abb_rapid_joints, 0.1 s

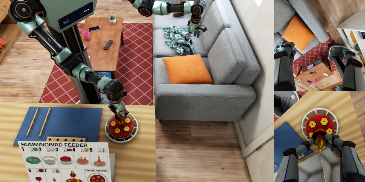R joints 32 -9 71 -8 -103 -7, 592 -180 175, 0 0 -100, 99 17 0, 28, tips 0 -23 145, 12 22 146, -12 22 146. L joints 45 30 59 23 -106 74, 599 485 276, 0 0 -100, 0 -100 0, 126, tips 0 75 145, 12 -74 147, -12 -74 147. Torso joints 932. Base. Camera 1045 -492 1111, -42 43 -80, 74 67 -3
T_ROB_R: MoveAbsJ [32.1,-8.6,71.3,-7.7,-103.0,-6.9], vmax, fine, tool0;
T_ROB_R: g_MoveTo 27.7;
T_ROB_R: Set_thumb [0.0,-22.7,144.9];
T_ROB_R: Set_index [11.5,22.2,146.5];
T_ROB_R: Set_middle [-11.5,22.1,146.2];
T_ROB_L: MoveAbsJ [44.7,30.4,58.8,22.6,-105.9,74.5], vmax, fine, tool0;
T_ROB_L: g_MoveTo 126.1;
T_ROB_L: Set_thumb [0.0,75.1,145.5];
T_ROB_L: Set_index [11.5,-74.1,146.5];
T_ROB_L: Set_middle [-11.5,-74.1,146.5];
Set_torso [932.3];
Set_base [0.0,0.0,0.0];

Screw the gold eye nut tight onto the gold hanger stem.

T_ROB_R: MoveAbsJ [32.3,-8.4,71.0,-7.6,-103.1,-33.7], vmax, fine, tool0;
T_ROB_R: g_MoveTo 28.8;
T_ROB_R: Set_thumb [0.0,-22.9,144.8];
T_ROB_R: Set_index [11.5,23.2,146.5];
T_ROB_R: Set_middle [-11.5,22.7,146.3];
